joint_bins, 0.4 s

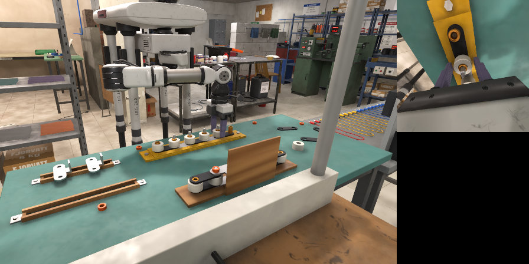R joints 67 95 -84 135 -82 91 -17, 576 4 38, 0 -1 -100, 100 -8 0, 49. Torso joints 585. Base. Camera 1245 -577 399, -75 54 -38, 58 81 2

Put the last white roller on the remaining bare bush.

128 130 132 127 132 130 128 129 128 128 128 128
